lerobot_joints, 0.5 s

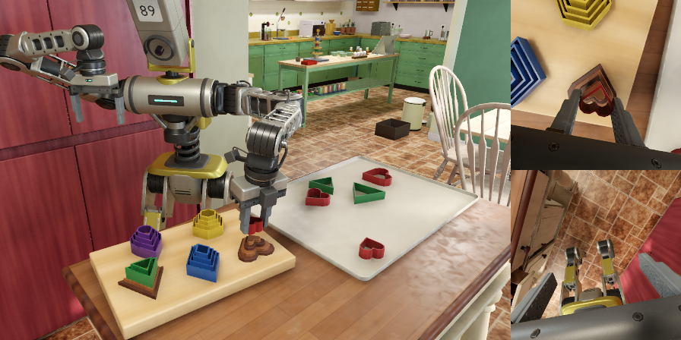R joints 127 36 -90 112 -54 98 -101, 324 -107 252, 0 0 -100, 0 -100 0, 110. L joints 98 40 -97 48 103 -100 -129, 549 354 102, -13 -11 -99, -67 74 1, 40. Torso joints 403. Base. Camera 1269 465 546, -91 -14 -40, -15 99 1
{"right_j1.pos": 126.7, "right_j2.pos": 36.0, "right_j3.pos": -90.1, "right_j4.pos": 112.0, "right_j5.pos": -54.2, "right_j6.pos": 98.2, "right_j7.pos": -101.4, "right_grip.pos": 100, "left_j1.pos": 98.5, "left_j2.pos": 40.1, "left_j3.pos": -97.1, "left_j4.pos": 48.4, "left_j5.pos": 103.4, "left_j6.pos": -99.6, "left_j7.pos": -128.6, "left_grip.pos": 36, "t1.pos": 403.3, "forward.pos": 0.0, "left.pos": 0.0, "turn_left.pos": 0.0}

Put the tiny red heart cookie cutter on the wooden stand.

{"right_j1.pos": 126.7, "right_j2.pos": 36.0, "right_j3.pos": -90.1, "right_j4.pos": 112.0, "right_j5.pos": -54.2, "right_j6.pos": 98.2, "right_j7.pos": -101.4, "right_grip.pos": 100, "left_j1.pos": 97.2, "left_j2.pos": 40.2, "left_j3.pos": -96.9, "left_j4.pos": 48.7, "left_j5.pos": 103.1, "left_j6.pos": -98.3, "left_j7.pos": -128.5, "left_grip.pos": 33, "t1.pos": 403.3, "forward.pos": 0.0, "left.pos": 0.1, "turn_left.pos": 0.0}
